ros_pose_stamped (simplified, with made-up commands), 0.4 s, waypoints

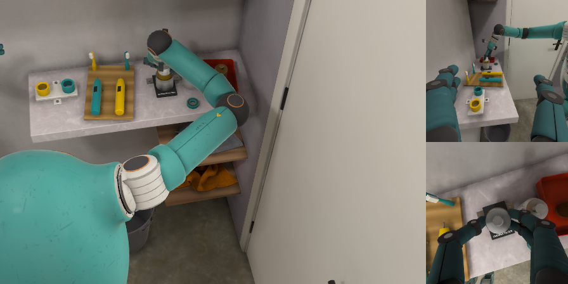R 623 -265 96, 48 -2 -88, -6 -100 -1, 32, tips 0 -24 144, 12 25 145, -12 26 146. L 479 208 214, 10 -99 -7, -99 -9 -6, 126, tips 0 75 145, 12 -74 147, -12 -74 147. Base. Camera -618 -320 1357, 60 -6 -80, -2 -100 6
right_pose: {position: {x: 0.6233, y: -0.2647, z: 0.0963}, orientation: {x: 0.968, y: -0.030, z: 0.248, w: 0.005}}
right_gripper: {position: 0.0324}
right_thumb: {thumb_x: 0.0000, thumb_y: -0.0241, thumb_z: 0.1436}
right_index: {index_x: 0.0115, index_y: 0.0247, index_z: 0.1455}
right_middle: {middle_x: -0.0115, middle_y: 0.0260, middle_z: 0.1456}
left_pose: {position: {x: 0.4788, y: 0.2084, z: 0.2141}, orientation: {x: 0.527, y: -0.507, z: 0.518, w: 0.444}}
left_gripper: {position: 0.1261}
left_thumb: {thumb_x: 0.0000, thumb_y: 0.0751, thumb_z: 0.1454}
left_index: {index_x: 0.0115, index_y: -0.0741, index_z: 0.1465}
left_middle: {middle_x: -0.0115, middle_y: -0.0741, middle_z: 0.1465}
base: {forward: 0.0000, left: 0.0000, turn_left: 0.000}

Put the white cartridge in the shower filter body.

right_pose: {position: {x: 0.6231, y: -0.2647, z: 0.0944}, orientation: {x: 0.970, y: -0.030, z: 0.240, w: 0.002}}
right_gripper: {position: 0.0327}
right_thumb: {thumb_x: 0.0000, thumb_y: -0.0260, thumb_z: 0.1438}
right_index: {index_x: 0.0115, index_y: 0.0263, index_z: 0.1456}
right_middle: {middle_x: -0.0115, middle_y: 0.0277, middle_z: 0.1458}
left_pose: {position: {x: 0.4807, y: 0.2080, z: 0.2146}, orientation: {x: 0.527, y: -0.507, z: 0.518, w: 0.444}}
